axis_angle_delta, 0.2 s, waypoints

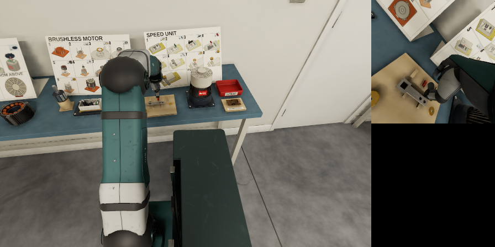R 55 -654 45, -10 8 -99, 12 -99 -10, 11, tips 17 29 106, 18 65 108, 6 44 74. Base. Head -92 48. Camera -63 94 641, -2 -67 -74, -100 4 0

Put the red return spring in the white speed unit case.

position: -0.4 0.4 -3.1; rotation: -0.61 -0.59 0.53 0.3; gripper: 1.1; thumb: 0.0 0.0 0.0; index: 0.0 0.0 0.0; middle: 0.0 0.0 0.0
base: -0.1 0.0 0.0
head: 0.1 0.0
